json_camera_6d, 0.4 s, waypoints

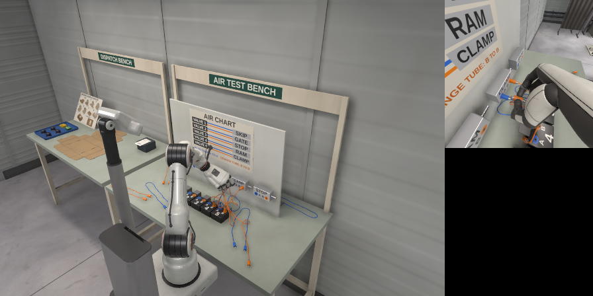R 24 216 1843, 25 53 81, 79 37 -49, 0, tips 25 50 155, 27 78 156, 9 64 88, -15 62 80, -31 60 72. Base. Camera 2063, -2 -89 -46
{"arm": {"position": [0.024, 0.216, 1.843], "rotation": [0.559, -0.762, 0.328, 0.791, 0.372, -0.485], "gripper": 0.000, "thumb": [0.025, 0.050, 0.155], "index": [0.027, 0.078, 0.156], "middle": [0.009, 0.064, 0.088], "ring": [-0.015, 0.062, 0.080], "little": [-0.031, 0.060, 0.072]}, "base": [0.000, 0.000, 0.000]}

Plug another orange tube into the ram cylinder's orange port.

{"arm": {"position": [-0.049, 0.228, 1.887], "rotation": [0.695, -0.633, 0.342, 0.697, 0.475, -0.537], "gripper": 0.000, "thumb": [0.028, 0.072, 0.143], "index": [0.030, 0.059, 0.144], "middle": [0.009, 0.064, 0.088], "ring": [-0.015, 0.062, 0.079], "little": [-0.031, 0.060, 0.072]}, "base": [0.000, 0.000, 0.000]}
